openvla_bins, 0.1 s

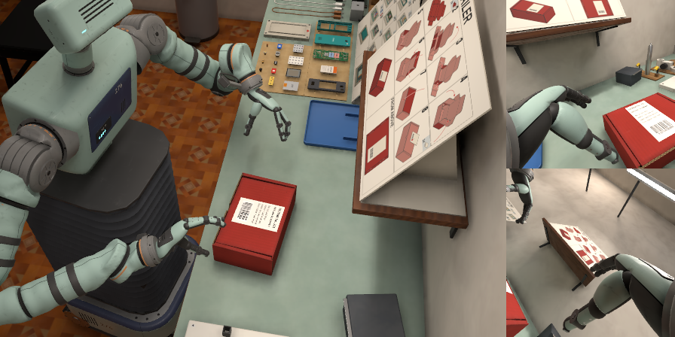R -86 146 1123, 91 20 35, 37 -76 -53, 81, tips 12 -9 104, 18 87 105, 3 87 105. L 30 -85 1320, -8 97 23, -95 -15 28, 81, tips 13 9 104, 18 -87 105, 4 -87 105. Base. Camera 1935, -1 -64 -76

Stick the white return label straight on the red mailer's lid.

127 127 127 128 128 128 255 128 128 128 128 128 128 128 128 128 128 128 128 128 128 128 255 128 128 128 128 128 128 128 128 128 128 128 128
